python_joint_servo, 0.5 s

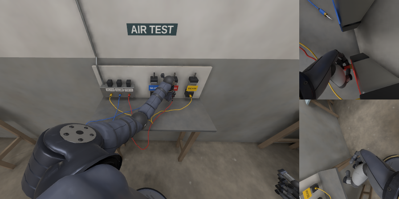R joints -1 28 11 129 44 -82 126, 496 -258 148, 63 74 -25, 27 -51 -82, 13, tips 18 27 107, 18 67 107, 6 43 75, -10 40 66, -21 39 59. L joints 46 12 -4 65 12 -91 148, 721 302 78, 76 -30 -58, 44 -42 80, 0, tips 14 -37 105, 18 -59 108, 7 -45 62, -10 -43 56, -22 -42 51. Torso joints 788. Base. Head 39 42. Camera 112 51 606, 58 47 -67, 63 -77 0
right.servo_j([-0.017, 0.492, 0.185, 2.254, 0.762, -1.433, 2.195])
right.gripper.move(0.013)
right.move_thumb(0.018, 0.027, 0.107)
right.move_index(0.018, 0.067, 0.107)
right.move_middle(0.006, 0.043, 0.075)
right.move_ring(-0.010, 0.040, 0.066)
right.move_little(-0.021, 0.039, 0.059)
left.servo_j([0.806, 0.212, -0.071, 1.130, 0.210, -1.583, 2.578])
left.gripper.move(0.000)
left.move_thumb(0.014, -0.037, 0.105)
left.move_index(0.018, -0.059, 0.108)
left.move_middle(0.007, -0.045, 0.062)
left.move_ring(-0.010, -0.043, 0.056)
left.move_little(-0.022, -0.042, 0.051)
torso.move(0.788)
base.move(0.000, 0.000, 0.000)
head.move(0.688, 0.733)

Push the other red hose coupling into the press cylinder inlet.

right.servo_j([-0.016, 0.492, 0.183, 2.254, 0.761, -1.434, 2.196])
right.gripper.move(0.014)
right.move_ring(-0.010, 0.040, 0.065)
left.servo_j([0.784, 0.214, -0.066, 1.178, 0.210, -1.603, 2.577])
left.gripper.move(0.007)
left.move_thumb(0.014, -0.031, 0.105)
left.move_index(0.018, -0.064, 0.107)
left.move_middle(0.007, -0.045, 0.063)
base.move(0.000, 0.000, 0.001)
head.move(0.687, 0.733)
